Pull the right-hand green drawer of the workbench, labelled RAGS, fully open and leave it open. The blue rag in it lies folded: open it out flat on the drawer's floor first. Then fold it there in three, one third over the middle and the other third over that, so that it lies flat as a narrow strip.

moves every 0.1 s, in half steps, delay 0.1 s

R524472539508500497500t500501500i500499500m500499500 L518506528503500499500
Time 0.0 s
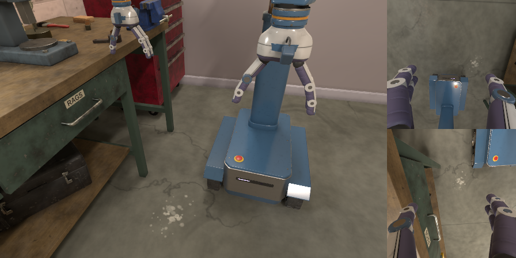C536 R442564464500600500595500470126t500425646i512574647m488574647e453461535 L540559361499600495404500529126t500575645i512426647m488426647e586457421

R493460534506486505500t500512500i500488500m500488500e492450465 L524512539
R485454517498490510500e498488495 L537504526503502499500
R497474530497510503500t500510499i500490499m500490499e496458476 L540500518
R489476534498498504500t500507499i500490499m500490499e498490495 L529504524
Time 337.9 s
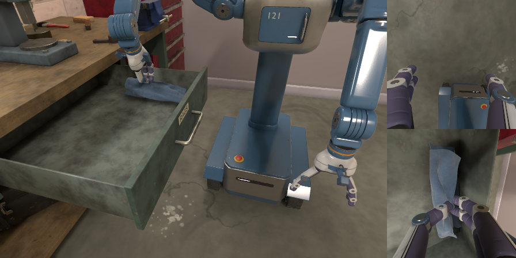C536 R453592465512591541525457587000t500494646i512505648m488505647e459499515 L588636362498600495405499530126t500575645i512426647m488426647e606510412

hold
hold
hold
hold
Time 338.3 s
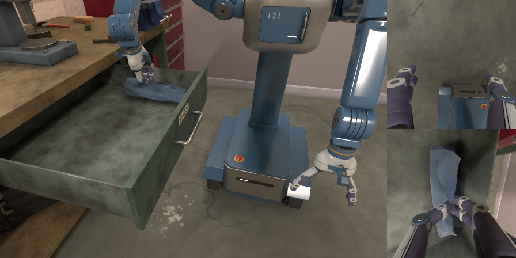C536 R453592465512591541525458587000t500494646i512505648m488505647e459499515 L588636362498600495405499530126t500575645i512426647m488426647e606510412

hold
hold
hold
hold
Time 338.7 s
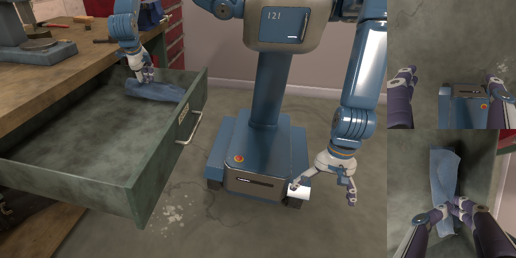C536 R453592465512591541525458587000t500494646i512505648m488505647e459499515 L588636362498600495405499530126t500575645i512426647m488426647e606510412

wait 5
R500498513
R504506526505500498500
R508516539512500497500
R511522547516500494500
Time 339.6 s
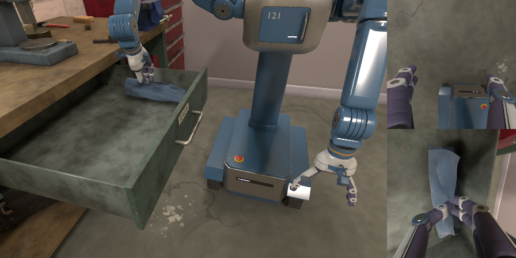C536 R453592466512590542525457587000t500494646i512505648m488505647e458500516 L588636362498600495405499530126t500575645i512426647m488426647e606510412

R510522544516500494500
R508524539512500497500
R506524534510500498500
R506524531507502499500
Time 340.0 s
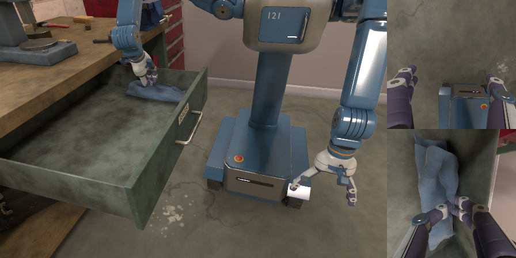C536 R455598473515585551523447582000t500494646i512505648m488504647e457503514 L588636362498600495405499530126t500575645i512426647m488426647e606510412

R504524526
R503522521503500499500
R503520517
R502518514
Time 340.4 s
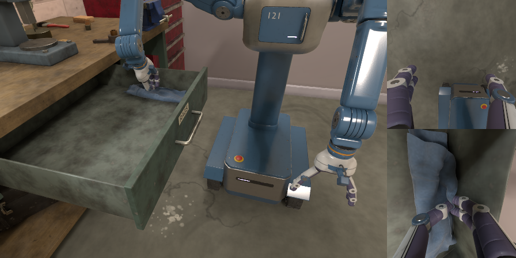C536 R456604477515583554523444580000t500494646i512505648m488504647e456506513 L588636362498600495405499530126t500575645i512426647m488426647e606510412

R502514514
R500506513
hold
hold
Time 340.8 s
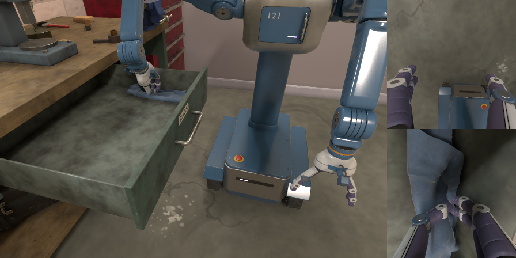C536 R456608477515583554522444580000t500494646i512505648m488504647e456506510 L588636362498600495405499530126t500575645i512426647m488426647e606510412

hold
R498500508510502498500
R497504505520502496500
R498504499525500494500
R499502497526500492500
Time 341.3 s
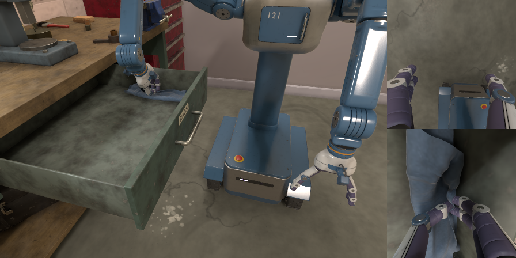C536 R456609477517578561522437574000t500495646i512505648m488505647e460504497 L588636362498600495405499530126t500575645i512426647m488426647e606510412

R500502500526500492500
R499502502523500493500
R499500502523500493500
R499500502520500494500
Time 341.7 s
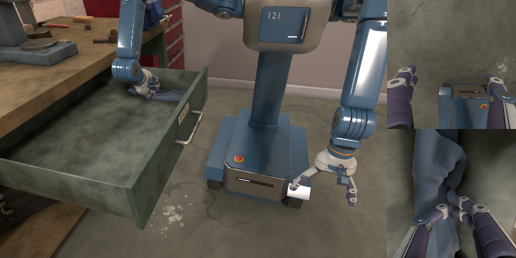C536 R456609476521564574517423562000t500495646i512505648m488505647e465507480 L588636362498600495405499530126t500575645i512426647m488426647e606510412

R500500504513500495500
hold
hold
hold
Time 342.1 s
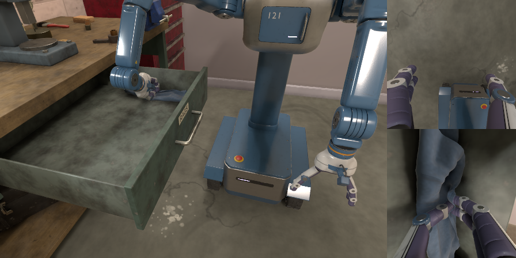C536 R456609476522558578515419556000t500496646i512505648m488505647e466509476 L588636362498600495405499530126t500575645i512426647m488426647e606510412

R496500494502502501500
R492500479499500502500
R490498469495500502500
R488498468492500503500
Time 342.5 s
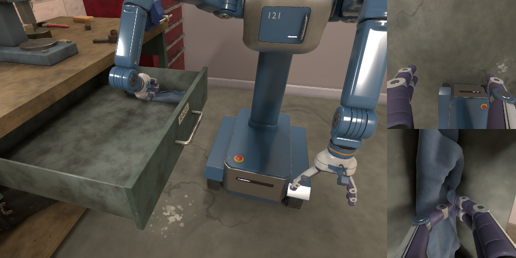C536 R455609473522559577516419557000t500496646i512505648m488505647e467509475 L588636362498600495405499530126t500575645i512426647m488426647e606510412

R488496468485502504500
R489494466477502507500
R490494465470502508500
R489494466467500509500
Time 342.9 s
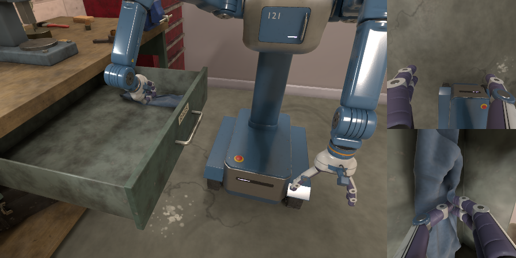C536 R453609465521568571518426565000t500496646i512505648m488505647e469507473 L588636362498600495405499530126t500575645i512426647m488426647e606510412

R488496468466500511500
R488496473466502511500
R491496476465502510500
R491496476465502510500
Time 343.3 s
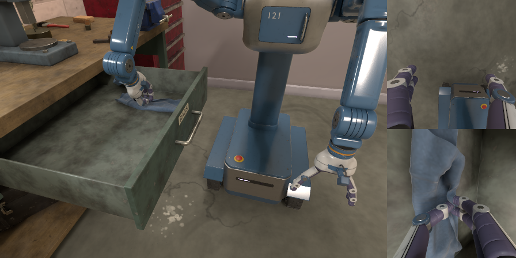C536 R451609456515585551523447582000t500496646i512505648m488505647e467500482 L588636362498600495405499530126t500575645i512426647m488426647e606510412

R493496481470502508500
R495498487477500507500
R497498497487500505500
hold
